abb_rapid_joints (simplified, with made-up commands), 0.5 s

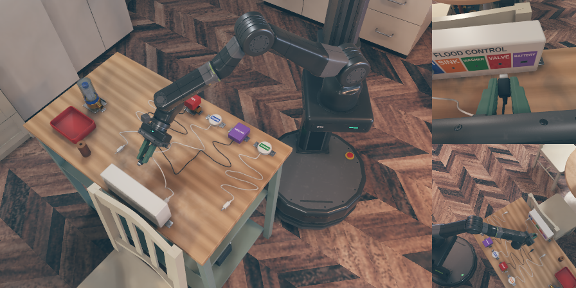R joints 70 64 50 61 34 101, 408 -725 98, 68 -45 -58, -55 -84 0, 17. Torso joints 473. Base. Camera 1110 -336 1202, -57 -10 -81, -8 99 -6
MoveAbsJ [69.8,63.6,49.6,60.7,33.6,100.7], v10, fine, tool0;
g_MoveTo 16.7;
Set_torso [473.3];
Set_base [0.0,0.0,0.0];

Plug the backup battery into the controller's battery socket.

MoveAbsJ [70.6,73.1,35.5,56.2,36.8,105.7], v150, fine, tool0;
g_MoveTo 0.0;
